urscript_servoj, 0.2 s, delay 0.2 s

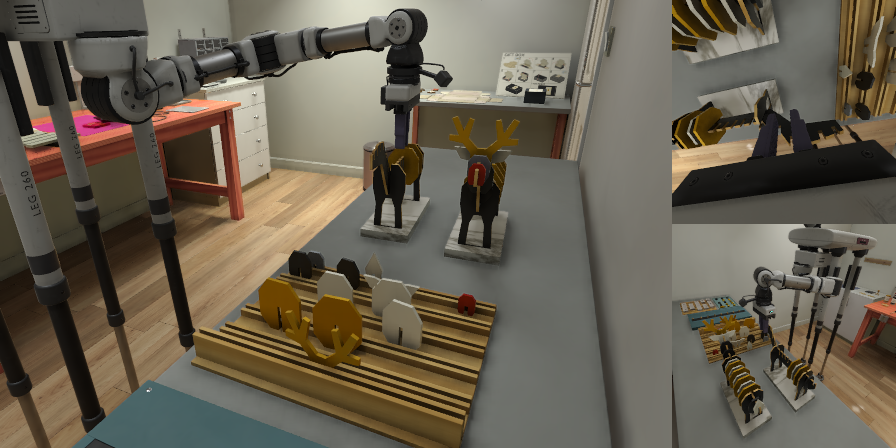R joints -78 97 82 91 83 98 -16, 704 288 253, 0 0 -100, 3 -100 0, 18. Torso joints 675. Base. Camera 955 -640 493, -37 83 -41, 92 40 -2
servoj([-1.3557, 1.6961, 1.4361, 1.5877, 1.4452, 1.7039, -0.2829])
rq_move(212)
set_torso([0.675])
set_base([0.000, 0.000, 0.0000])

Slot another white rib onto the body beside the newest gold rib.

servoj([-1.2210, 1.6831, 1.4446, 1.6874, 1.4428, 1.6823, -0.5148])
set_torso([0.676])
set_base([0.000, 0.000, 0.0004])
